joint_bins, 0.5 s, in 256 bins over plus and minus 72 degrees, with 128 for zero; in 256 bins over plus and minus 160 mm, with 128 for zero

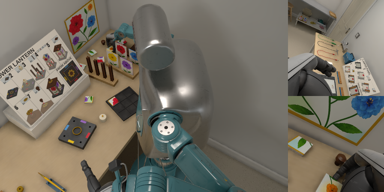R joints -21 41 35 81 38 -46 32, 294 -675 15, 15 9 -99, 56 -83 0, 30, tips 15 14 124, 15 73 126, 6 44 74. L joints 88 125 -41 126 114 -60 103, 317 429 575, 69 -64 -33, -55 -76 34, 96, tips 15 12 123, 21 -106 124, 4 -106 125. Torso joints 384. Base. Camera 136 687 1279, -2 -60 -80, -100 6 -2

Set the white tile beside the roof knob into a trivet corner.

119 137 141 145 135 109 134 38 129 134 127 129 124 127 128 128 125 128 128 128 128 128 128 128 255 128 128 128 128 128 128 128 128 128 128 128 128 128
